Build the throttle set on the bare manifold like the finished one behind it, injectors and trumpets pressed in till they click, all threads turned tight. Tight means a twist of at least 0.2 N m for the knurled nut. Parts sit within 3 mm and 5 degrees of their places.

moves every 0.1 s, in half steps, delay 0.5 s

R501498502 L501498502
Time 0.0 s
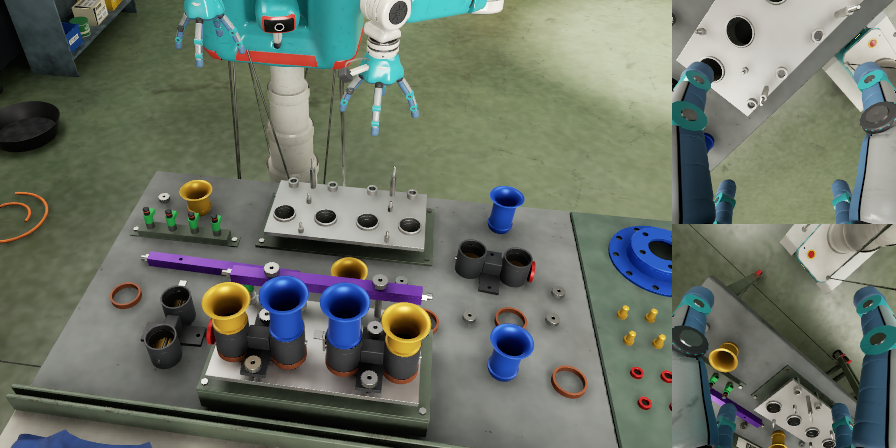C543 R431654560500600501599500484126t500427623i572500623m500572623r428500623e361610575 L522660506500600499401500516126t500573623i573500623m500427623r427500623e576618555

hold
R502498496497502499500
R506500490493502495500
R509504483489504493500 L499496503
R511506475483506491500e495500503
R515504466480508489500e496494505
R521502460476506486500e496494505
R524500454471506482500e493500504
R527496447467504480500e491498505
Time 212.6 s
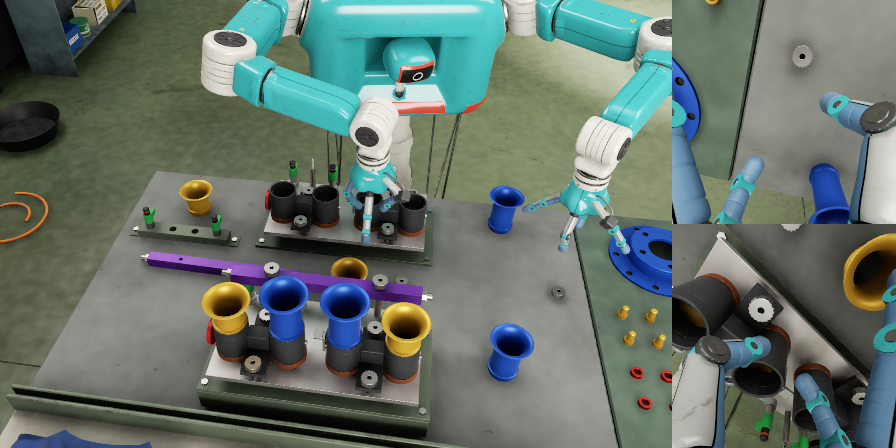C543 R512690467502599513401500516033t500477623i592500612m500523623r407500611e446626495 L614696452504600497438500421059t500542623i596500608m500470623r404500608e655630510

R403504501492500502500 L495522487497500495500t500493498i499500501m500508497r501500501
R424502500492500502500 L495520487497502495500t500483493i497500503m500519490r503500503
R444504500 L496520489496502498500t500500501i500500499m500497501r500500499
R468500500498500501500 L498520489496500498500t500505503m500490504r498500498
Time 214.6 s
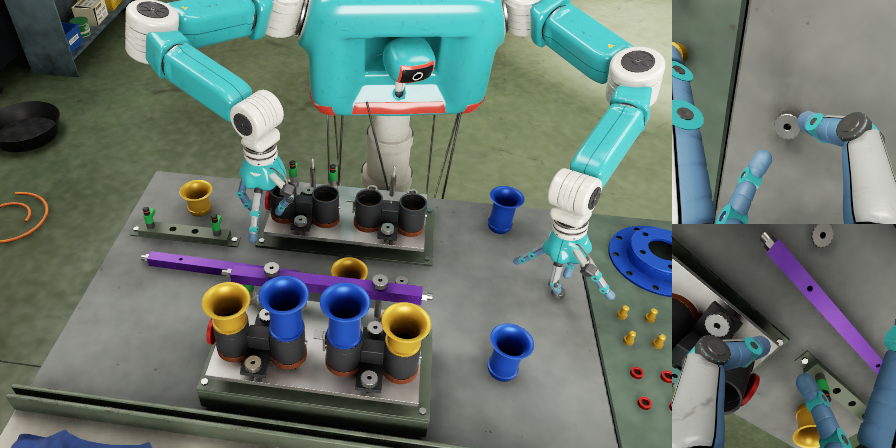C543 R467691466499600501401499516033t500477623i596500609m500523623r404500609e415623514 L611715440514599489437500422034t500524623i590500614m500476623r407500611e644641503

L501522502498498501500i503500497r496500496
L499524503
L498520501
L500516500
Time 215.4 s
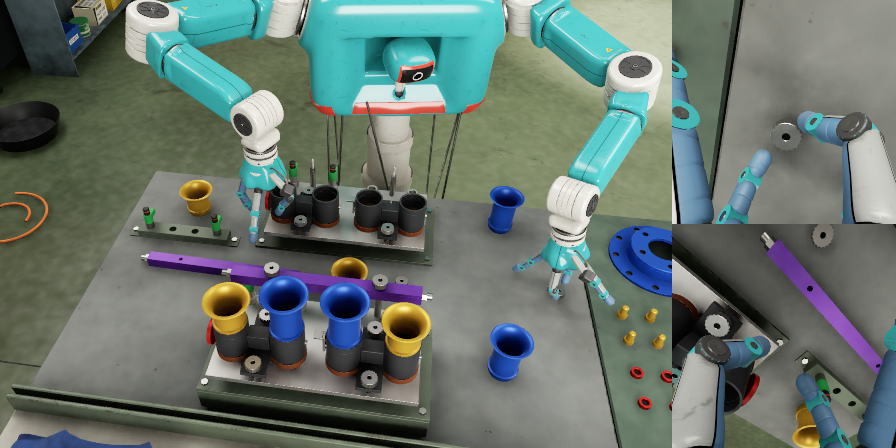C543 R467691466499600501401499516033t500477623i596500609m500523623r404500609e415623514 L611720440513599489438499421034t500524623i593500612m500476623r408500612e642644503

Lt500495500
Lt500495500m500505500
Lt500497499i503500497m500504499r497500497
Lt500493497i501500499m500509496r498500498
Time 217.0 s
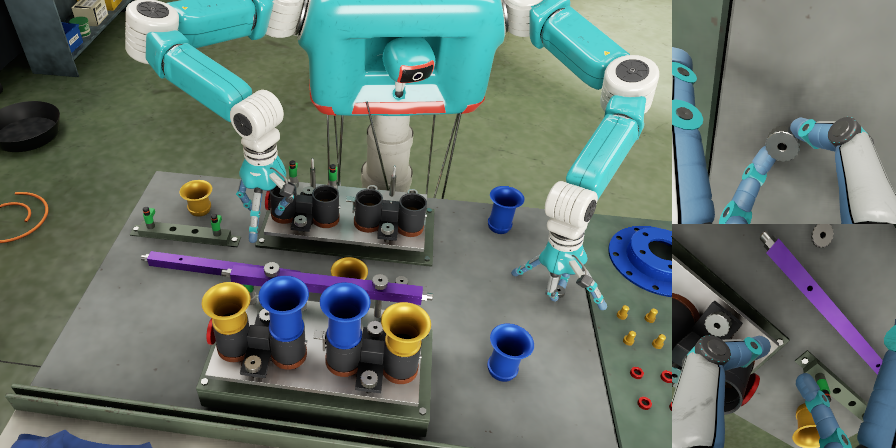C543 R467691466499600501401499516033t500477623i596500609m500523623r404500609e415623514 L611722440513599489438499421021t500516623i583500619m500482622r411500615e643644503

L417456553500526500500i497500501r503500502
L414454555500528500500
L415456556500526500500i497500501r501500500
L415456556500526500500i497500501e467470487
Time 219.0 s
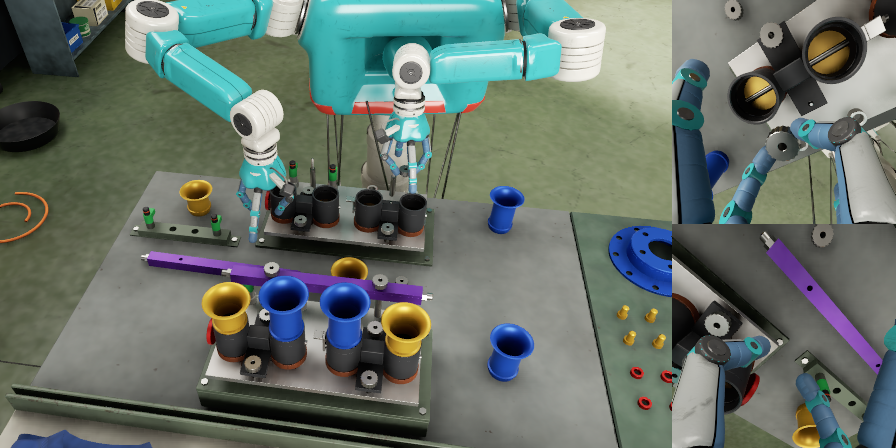C543 R466691466499600501401499516033t500477623i596500609m500523623r404500609e415622514 L533684489501598482400500494021t500516623i575500622m500482622r424500622e604623495

hold
hold
L501498502
L501504502
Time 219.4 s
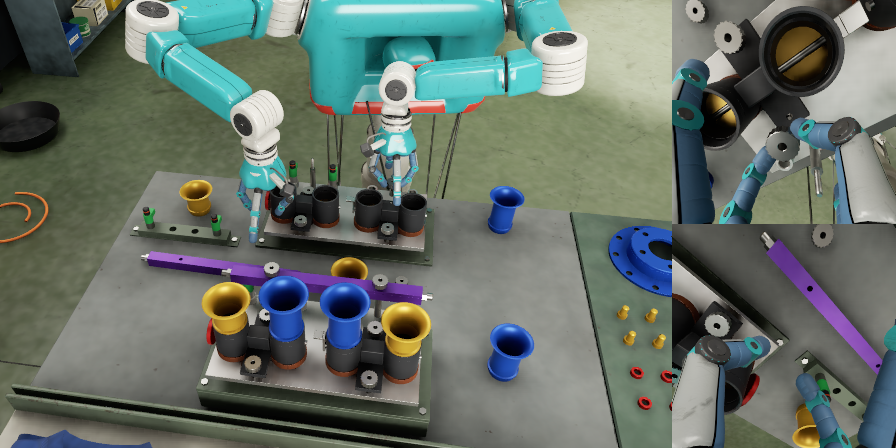C543 R467691466499600501401499516033t500477623i596500609m500523623r404500609e415622514 L530695490500598483400500497021t500516623i575500622m500482622r424500622e601629495

L501508502
L501508502
L501508502
L499508503
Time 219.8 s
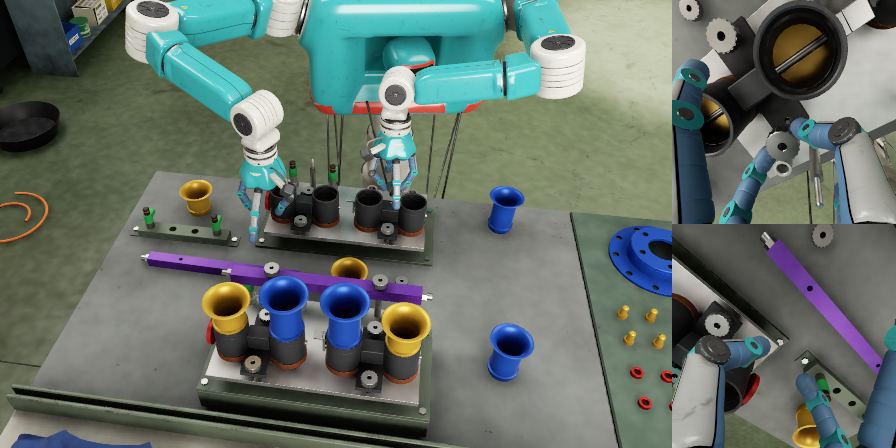C543 R467691466499600501401499516033t500477623i596500609m500523623r404500609e415622514 L530696490500598482400500497021t500516623i575500622m500482622r424500622e601629495

L498508501
L500508500
L501508502
L501508502
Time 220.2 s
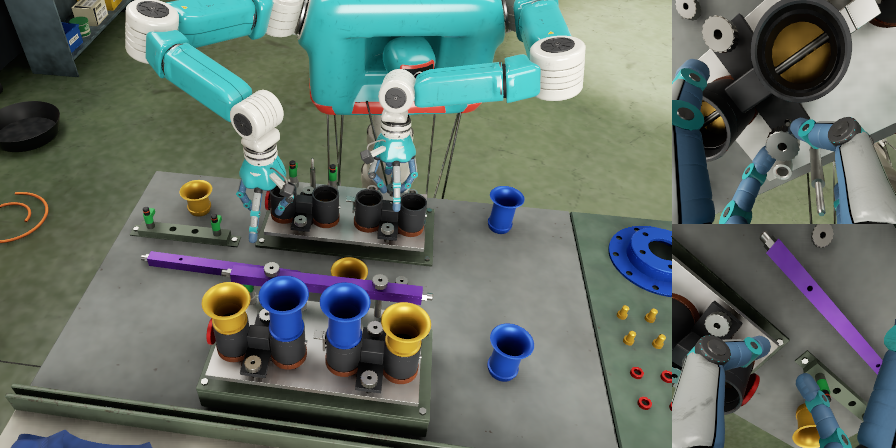C543 R467691466499600501401499516033t500477623i596500609m500523623r404500609e415622514 L531698490500598483400500497021t500516623i575500622m500482622r424500622e601631495

L501508502
L501510502
L499510503
L499508503
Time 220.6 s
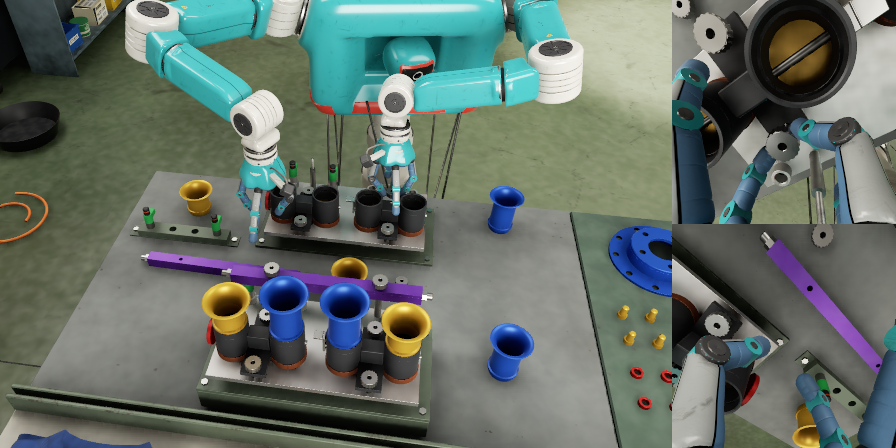C543 R467691466499600501401499516033t500477623i596500609m500523623r404500609e415622514 L531700490500598483400500497021t500516623i575500622m500482622r424500622e601632495

hold
L501500502
hold
hold
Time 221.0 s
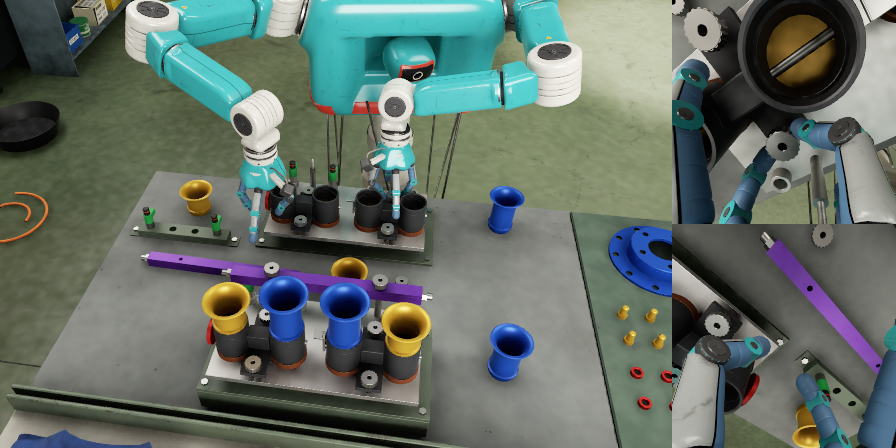C543 R467691466499600501401499516033t500477623i596500609m500523623r404500609e415622514 L531703490500598482400500497021t500516623i575500622m500482622r424500622e601634495

R501480502 Lt500490495m500513493
R501460502 Lt500496498m500505498
R501440502 Lt500501500m500499500
R507430500497500499500 L501496502t500502500m500498500
R522440494491500501500 L501480502t500503500m500497500
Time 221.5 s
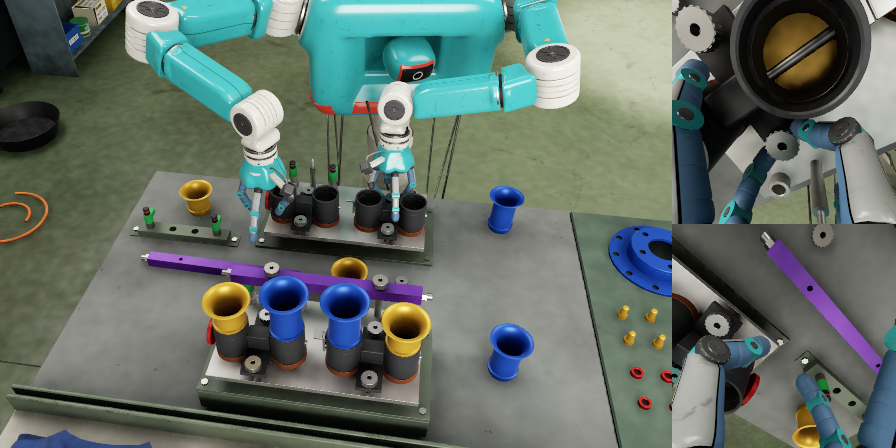C543 R467691466499600501401499516033t500477623i596500609m500523623r404500609e415622514 L530704490500598482400500497021t500517623i575500622m500483622r424500622e601634495

R541458488485500502500 L503460501t500504500m500496500
R566476478477498504500 L512442497m500497500
R585492471471498505500 L528432493503500501500i510500495r490500495
R595500468468500505500 L555440487504500500500t500502500i514500492m500498501r488500493
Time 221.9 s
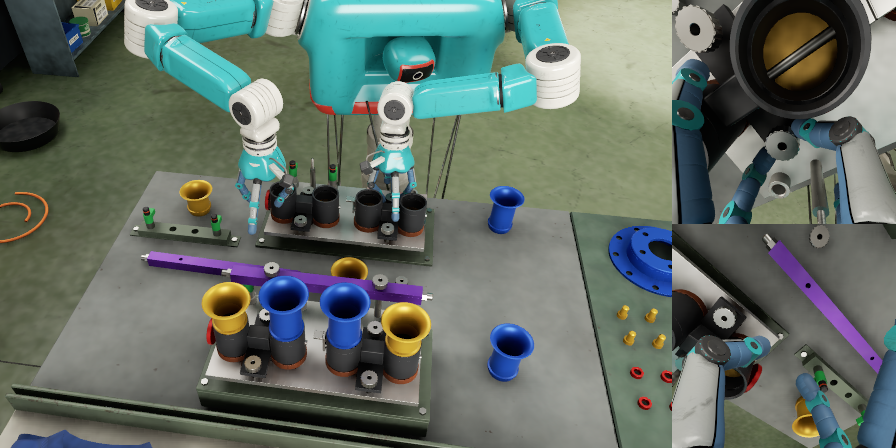C543 R467682466499600501401499516033t500477623i596500609m500523623r404500609e415618515 L530704490500598482400500497023t500518623i575500622m500482623r424500622e601634495

R598504466465500504500e568498454 L580456479506500499500i516500490r489500493
R601508467465498504500e577498453 L596474474507500500500r492500494e596482514
R599512468466498506500 L603492475507500500500i508500494r491500493
R597518467465500504500 L605504474507500500500i505500496r492500494
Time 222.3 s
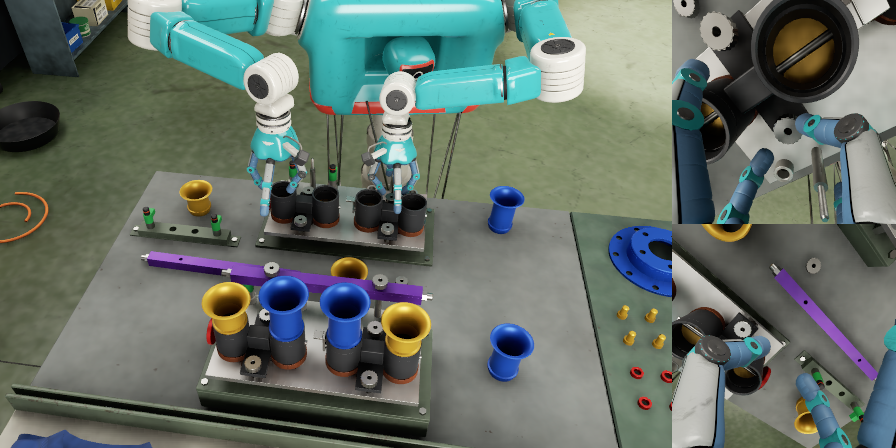C543 R478675462497599487401500516033t500477623i596500609m500523623r404500609e423616509 L532695490500598483400500497031t500522623i576500622m500478622r424500622e605628495

R595526468465500504500 L607510473507500500500
R589528469468500505500 L605512474506500499500
R580528474470498504500 L606512475506500499500
R561526481474498503500 L605514474507500500500
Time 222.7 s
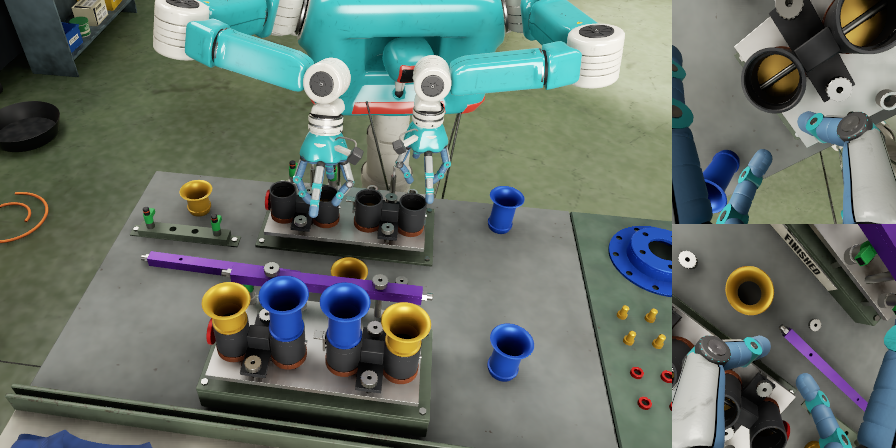C543 R500677453494592462401500515033t500477623i596500609m500523623r404500609e439616499 L551687485500599487400499497034t500524623i592500612m500477623r411500614e625624497

R540520489483500503500 L602516473507500500500
R518512494491500501500 L597518476506500499500
R504502500 L587520479506500499500
R499498503500500500500 L564522483504500500500
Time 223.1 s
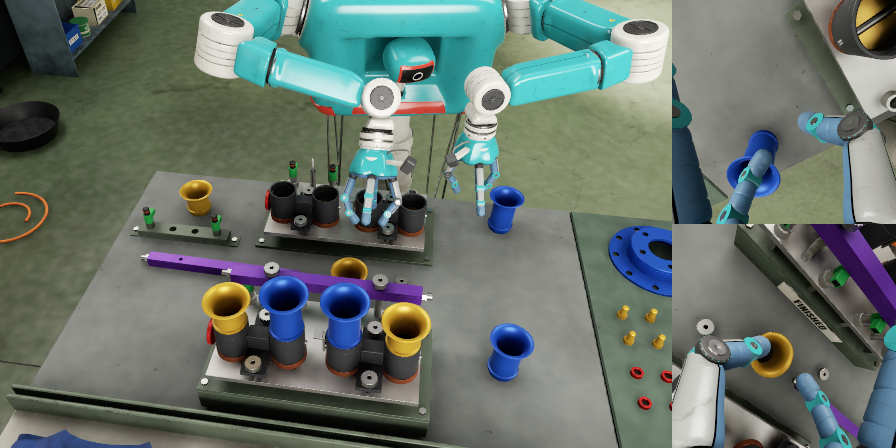C543 R520682445491580441401500515033t500477623i596500609m500523623r404500609e459621492 L574690479500600492400500497034t500524623i596500609m500477623r404500609e645626504

L541520490502500499500
L520512495502500499500
L504502500
hold
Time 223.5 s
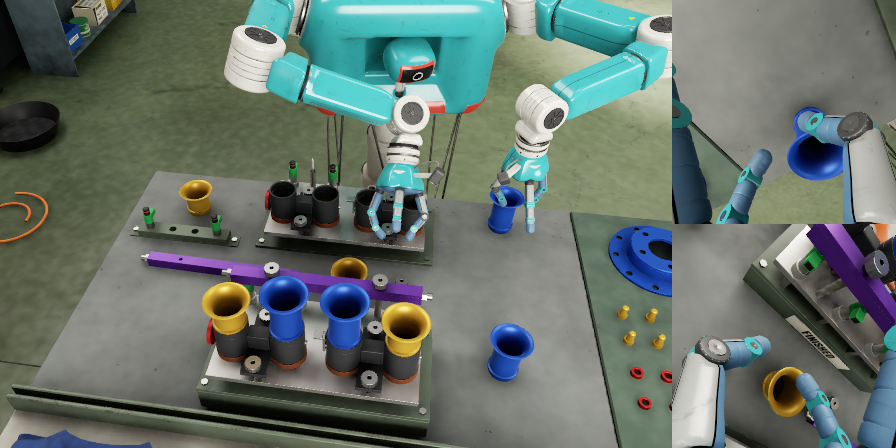C543 R527686443490573432401500514033t500477623i596500609m500523623r404500609e465624491 L596694473500600498400500497034t500524623i596500609m500477623r404500609e658628513

hold
hold
hold
hold
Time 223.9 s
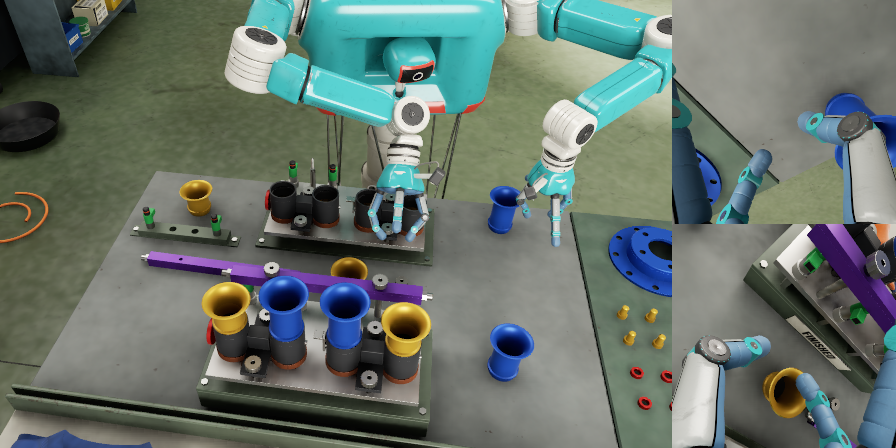C543 R527686443490573432401500515033t500477623i596500609m500523623r404500609e465624491 L605698471500600500400500497034t500524623i596500609m500477623r404500609e661630515

hold
L498498501
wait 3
R499508503
R498518501
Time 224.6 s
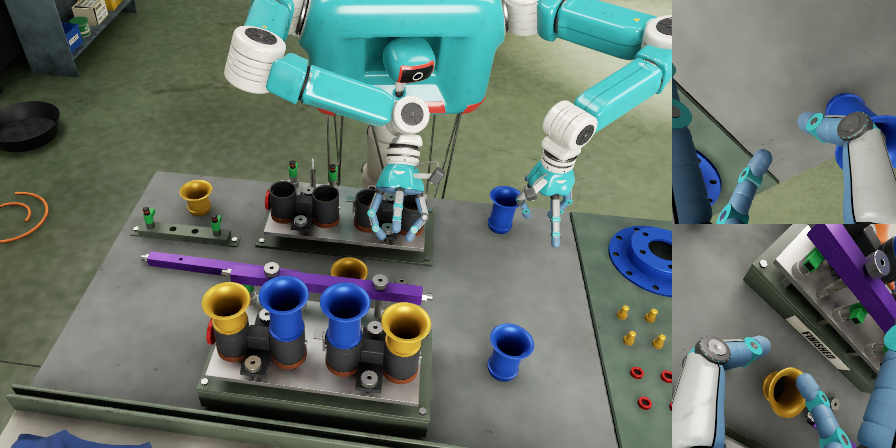C543 R527686443490573432401500515033t500477623i596500609m500523623r404500609e465624491 L604698471500600500400500497034t500524623i596500609m500477623r404500609e660630514

R498526501
R498526504
R488514519
R474502536 L499496503
R463498544
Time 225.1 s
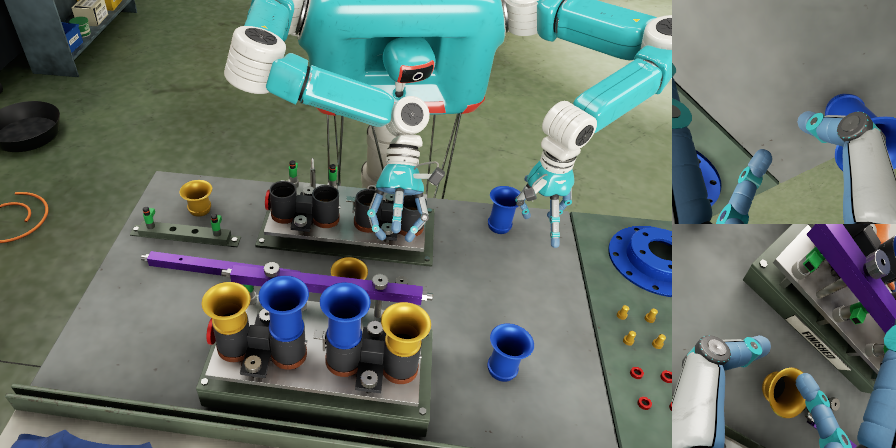C543 R527688443490573432401500515033t500477623i596500609m500523623r404500609e465626491 L604698471500600500400500497034t500524623i596500609m500477623r404500609e660630514

R462500550r493500495
R479500544504498502500r485500488
R502500527r483500486
R519496493r492500493
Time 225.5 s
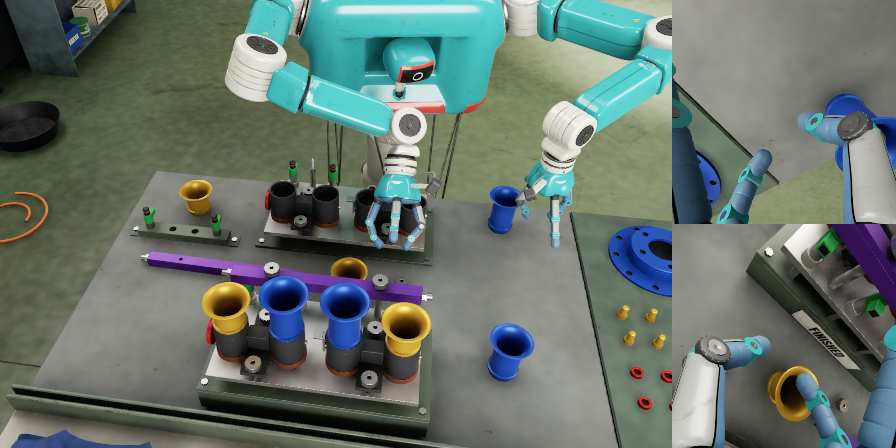C543 R526692445491573432401501515033t500477623i596500609m500523623r408500612e463628491 L604698471500600500400500497034t500524623i596500609m500477623r404500609e660630514

R529496470r498500499
R535496461r501500502e539500496
R538494457r505500505
R520494458r507500508
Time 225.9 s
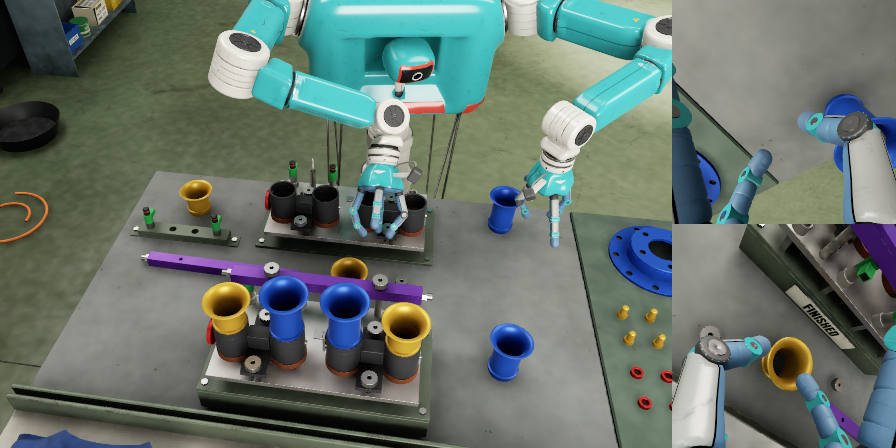C543 R520693453490573432401500515033t500477623i596500609m500523623r407500611e458627492 L604698471500600500400500497034t500524623i596500609m500477623r404500609e660630514

R495498475r507500508
R480498509r506500505
R471496533r503500502
R462498545r499500499
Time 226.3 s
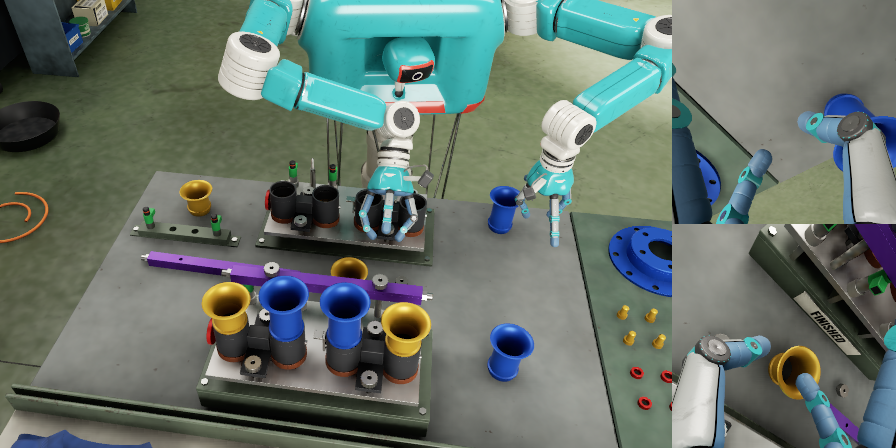C543 R527693448491574434401500514033t500477623i596500609m500523623r396500600e466627491 L604698471500600500400500497034t500524623i596500609m500477623r404500609e660630514

R459500549r491500493
R477502544r487500491
R503500526r482500487
R519496493r493500494
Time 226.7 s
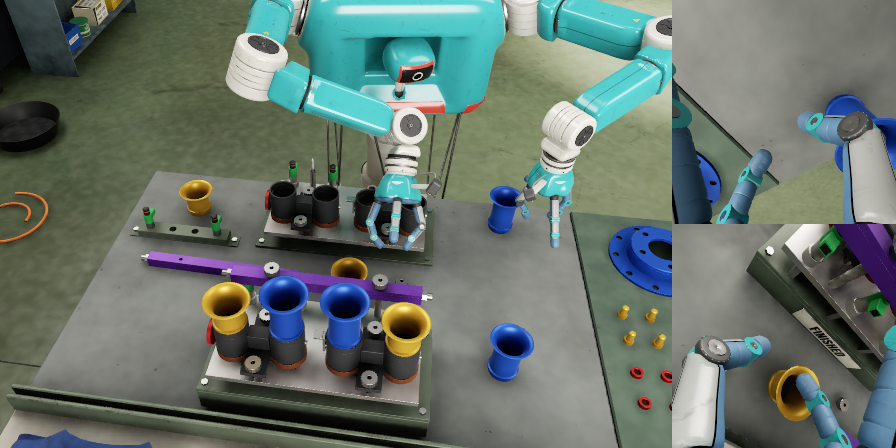C543 R526692445490573432401501515033t500477623i596500609m500523623r409500612e463627491 L604698471500600500400500497034t500524623i596500609m500477623r404500609e660630514

R529496470r498500498
R535496461r501500501
R539494456r505500505
R519494457r507500507
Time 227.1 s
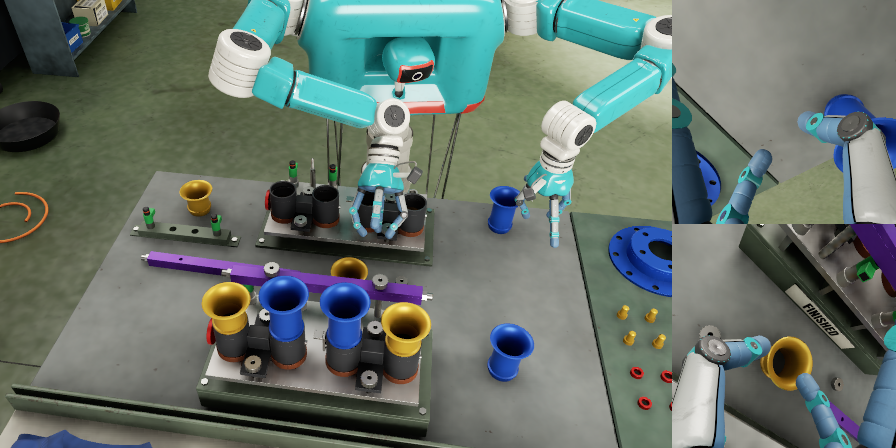C543 R520693453490573432401500515033t500477623i596500609m500523623r407500611e459626492 L604698471500600500400500497034t500524623i596500609m500477623r404500609e660630514

R494498474r508500508
R480498509r504500504
R472496535r501500501
R463498544
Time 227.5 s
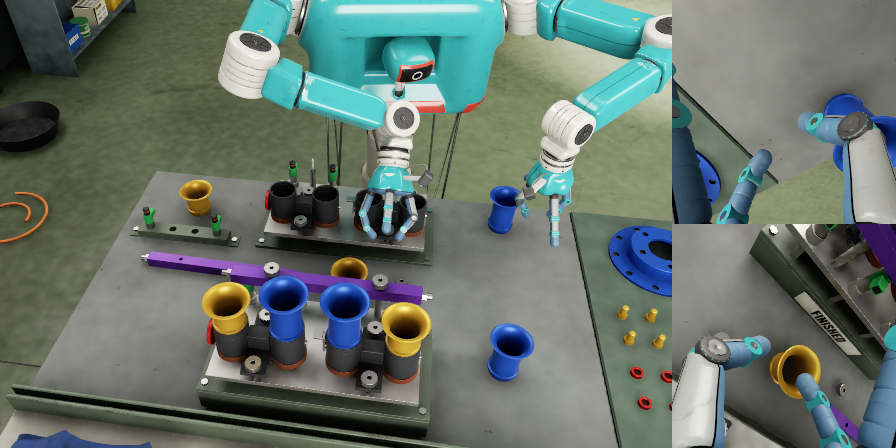C543 R527693449491574434401499513033t500477623i596500609m500523623r396500601e466628491 L604698471500600500400500497034t500524623i596500609m500477623r404500609e660630514

R461500548
R478500543r485500488
R503498529r483500487
R520496495r493500494
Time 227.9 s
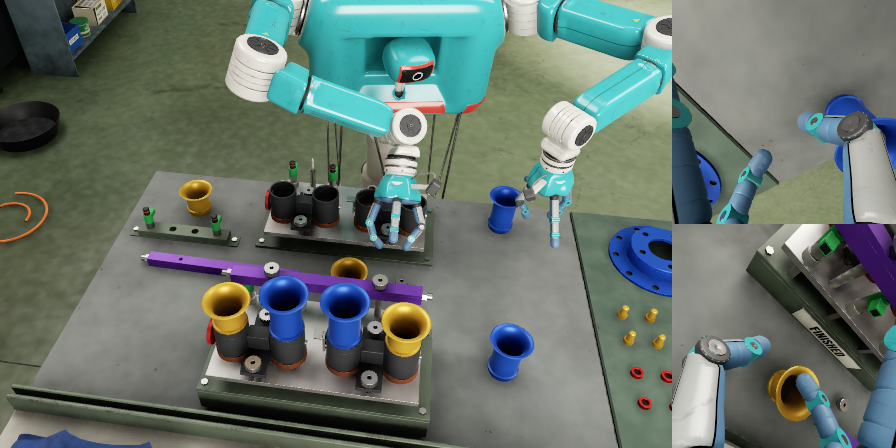C543 R526692445490573432401501515033t500477623i596500609m500523623r409500613e463628491 L604698471500600500400500497034t500524623i596500609m500477623r404500609e660630514

R529498470r499500499
R534498459r502500502
R538494457r504500504
R519494457r506500507
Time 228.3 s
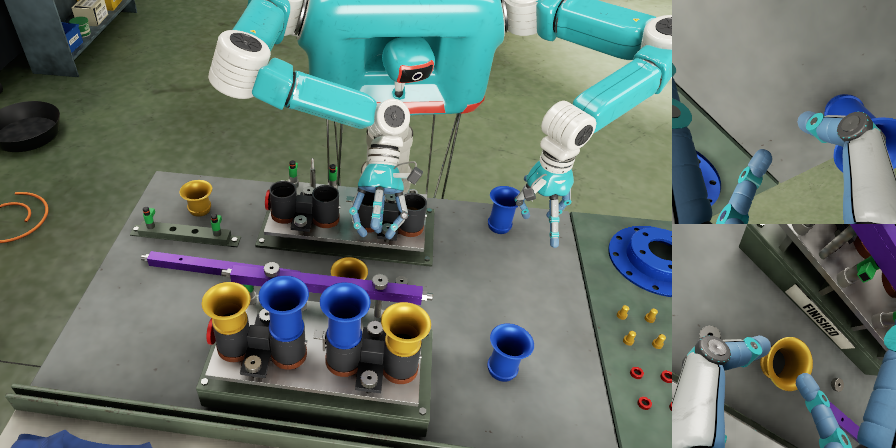C543 R520693453490573432401500515033t500477623i596500609m500523623r406500610e459627492 L604698471500600500400500497034t500524623i596500609m500477623r404500609e660630514

R495498475r507500508
R480498509r505500505
R472494535r503500503
R462496545r501500501e464488505
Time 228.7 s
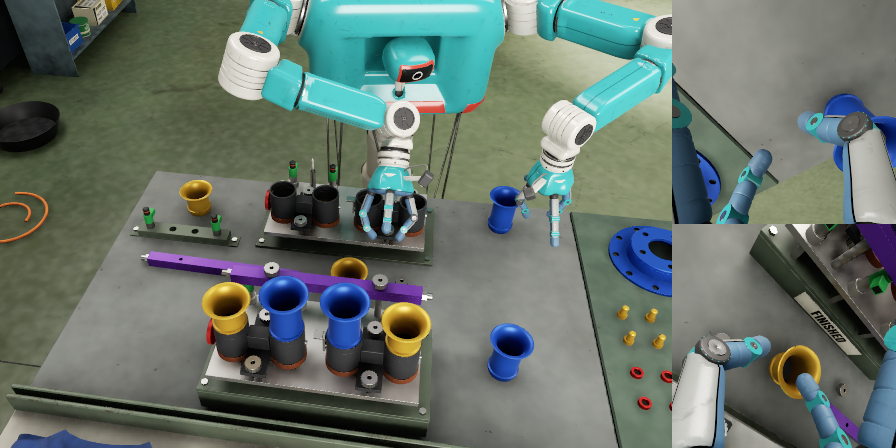C543 R527693448491574434401500514033t500477623i596500609m500523623r396500600e466628491 L604698471500600500400500497034t500524623i596500609m500477623r404500609e660630514

R459498549e466486506
R478500543r488500491e481490504
R502498527r486500489 Le496494498
hold
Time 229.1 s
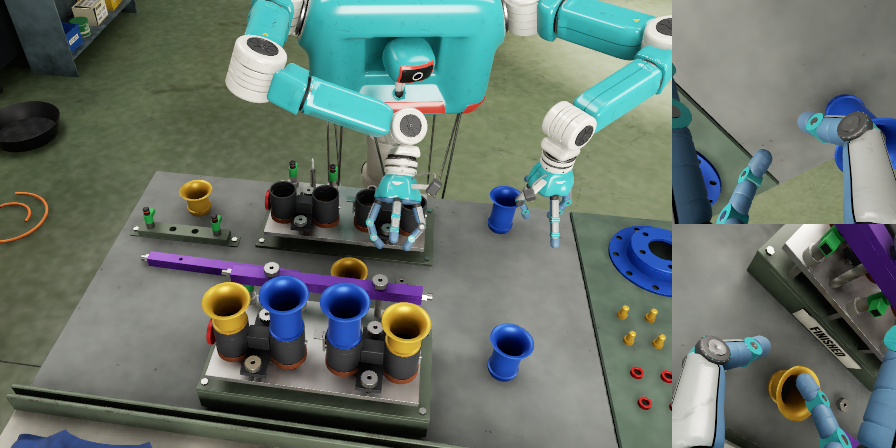C543 R526693445490573432401501515033t500477623i596500609m500523623r408500612e463628491 L604698471500600500400500497034t500524623i596500609m500477623r404500609e660630514

R499498503
hold
hold
hold
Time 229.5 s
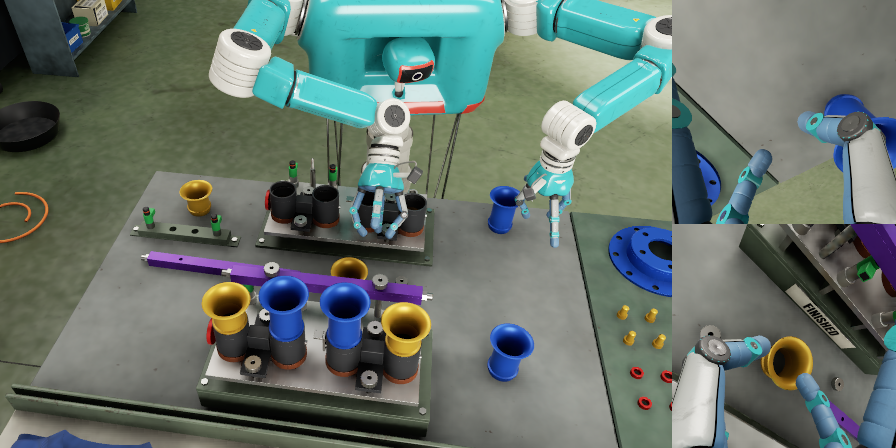C543 R520693453490573432401500515033t500477623i596500609m500523623r408500612e459626492 L604698471500600500400500497034t500524623i596500609m500477623r404500609e660629514

hold
R514496485
R530496469
R540496461r499500499
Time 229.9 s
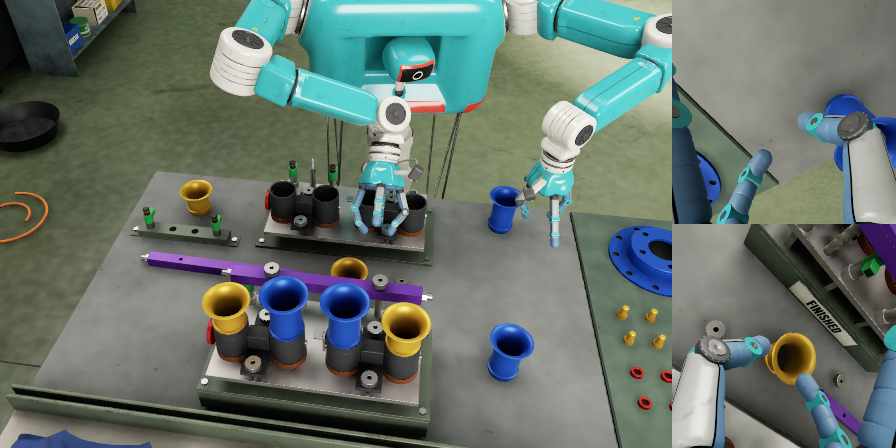C543 R520693453490573432401500515033t500477623i596500609m500523623r405500610e459626492 L604698471500600500400500497034t500524623i596500609m500477623r404500609e660629514

R540494454r502500502
R520496458r505500506
R496500477r506500507
R480498509r505500504
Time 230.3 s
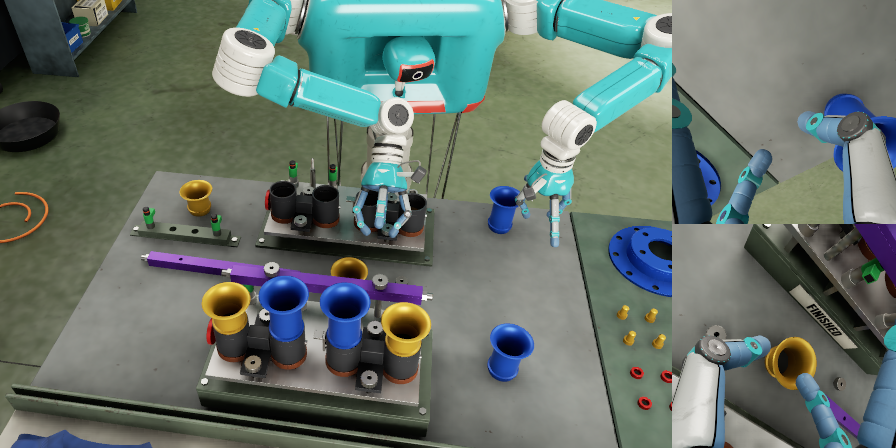C543 R523693451489574433401499514033t500477623i596500609m500523623r399500604e462626491 L604698471500600500400500497034t500524623i596500609m500477623r404500609e660629514

R471496533r503500503
R461498544
R459500549r493500495
R477500544r487500490
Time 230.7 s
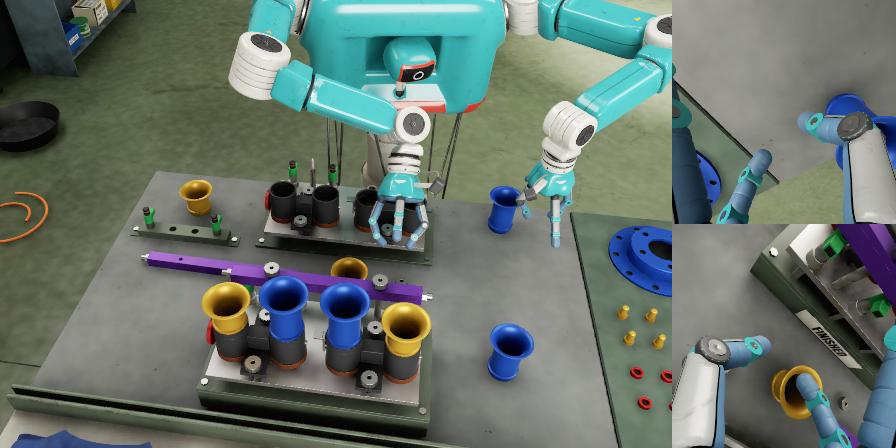C543 R527693443490574433401500515033t500477623i596500609m500523623r401500606e466627491 L604698471500600500400500497034t500524623i596500609m500477623r404500609e660629514

R503498526r484500487
R519496493r494500494
R530498471
R535496461r501500501
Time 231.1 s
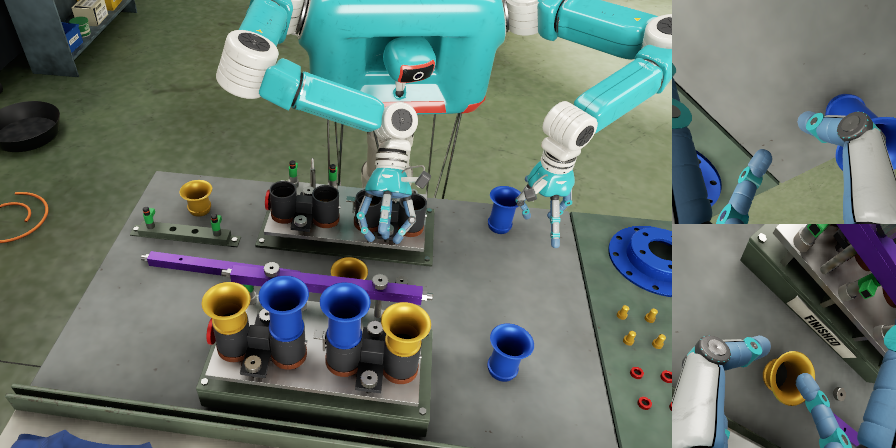C543 R520693450489572432401500516033t500477623i596500609m500523623r417500618e459626492 L604698470500600500400500497034t500524623i596500609m500477623r404500609e660629514

R540494454r504500504
R522496457
R495498475
R478498510r504500503
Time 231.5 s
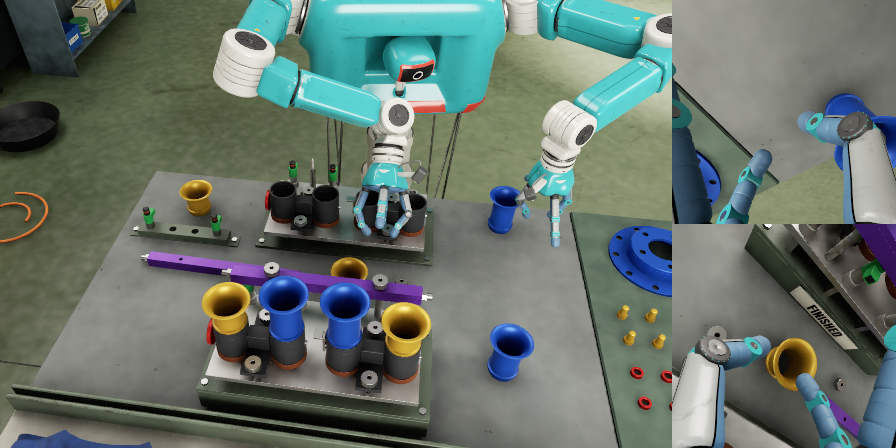C543 R523693451490574433401499514033t500477623i596500609m500523623r399500604e462627491 L604698471500600500400500497034t500524623i596500609m500477623r404500609e660629514

R472496535r500500499
R465498543
R463500547r491500492
R477500541r483500486
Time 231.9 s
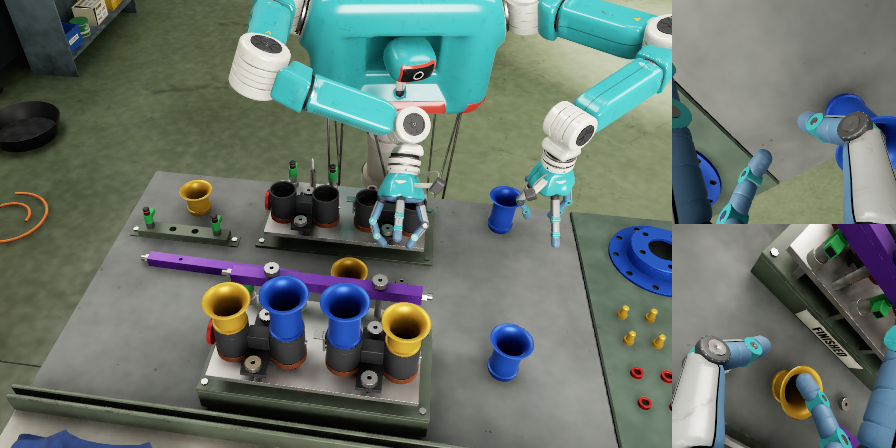C543 R527693443490574433401500515033t500477623i596500609m500523623r404500609e466628491 L604698470500600500400500497034t500524623i596500609m500477623r404500609e660629514

R501498525r484500487
R518496494r492500493
R528496472r499500499
R534496464
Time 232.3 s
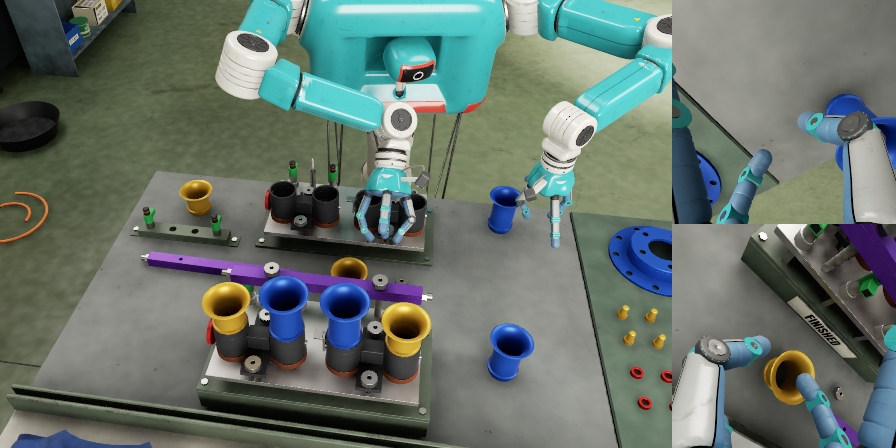C543 R520693450490572432401500515033t500477623i596500609m500523623r417500619e459627492 L604698470500600500400500497034t500524623i596500609m500477623r404500609e660629514

R542494461r505500505
R526494462r509500510
R501498469r508500508
R487498486r506500505
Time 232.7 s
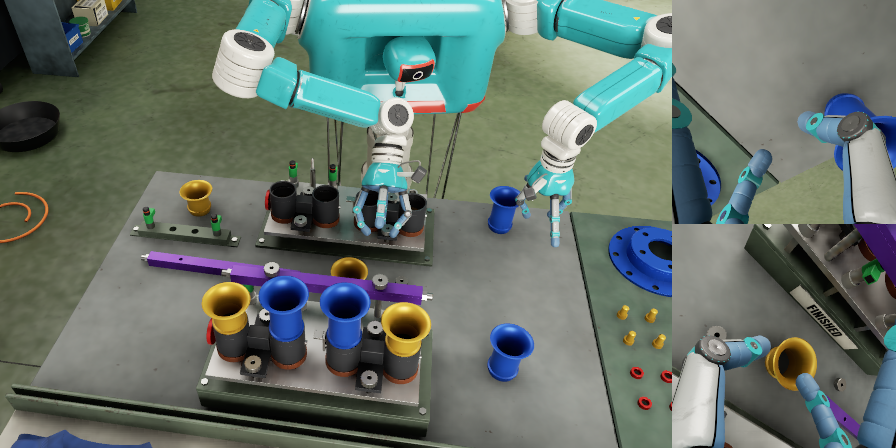C543 R522693450490573433401499514033t500477623i596500609m500523623r399500603e461627491 L604698471500600500400500497034t500524623i596500609m500477623r404500609e660629514

R484494496r501500500
Rr497500497
R496498500r495500495
R498498501
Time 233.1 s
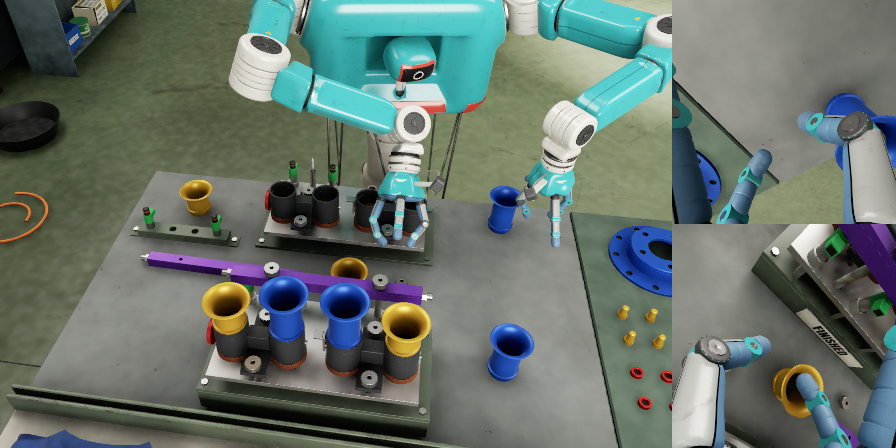C543 R528693443490574433401500515033t500477623i596500609m500523623r403500608e466628491 L604698470500600500400500497034t500524623i596500609m500477623r404500609e660629514

Rr497500497
Rr497500497
hold
R501486502
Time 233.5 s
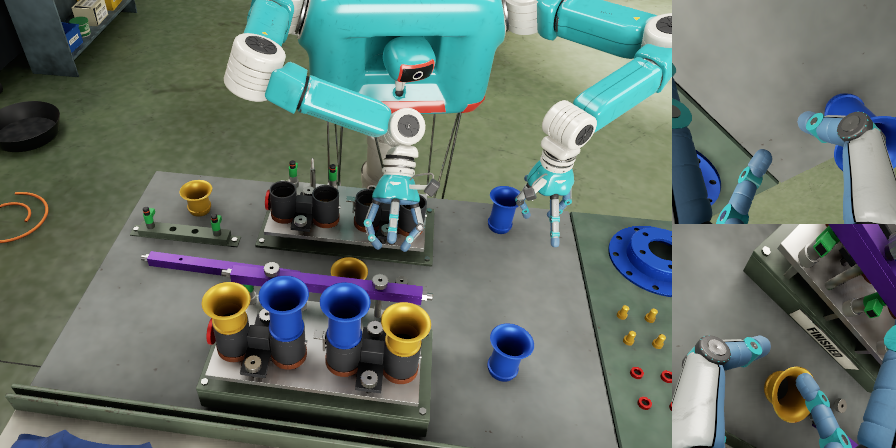C543 R526693443490573433401500515033t500477623i596500609m500523623r407500611e465628491 L604698471500600500400500497034t500524623i596500609m500477623r404500609e660629514

R499466503
R500446507
R503434517
R508434537e502452508
R514440564
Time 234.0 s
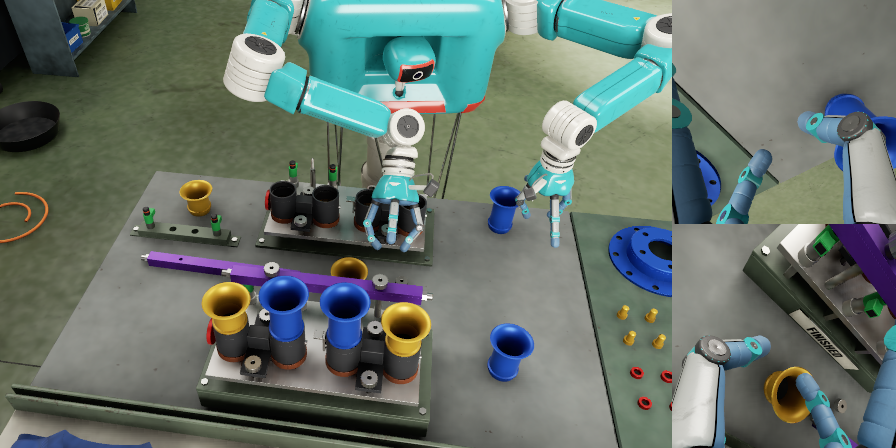C543 R526692443490573433401500515033t500477623i596500609m500523623r407500612e464628491 L604698471500600500400500497034t500524623i596500609m500477623r404500609e660629514

R517452581
R517460578
R515476565
R512500549
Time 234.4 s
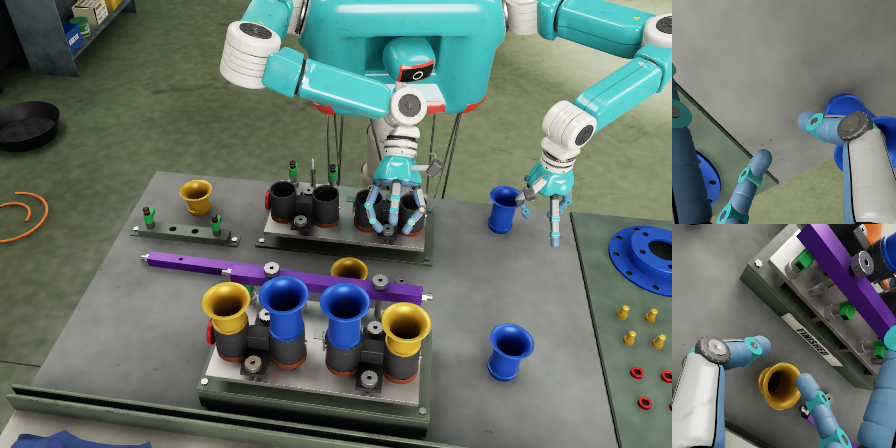C543 R526679446490573432401500515033t500477623i596500609m500523623r407500612e463619492 L604698471500600500400500497034t500524623i596500609m500477623r404500609e660629514

R505528529
R500556512
R500564504
R501552502
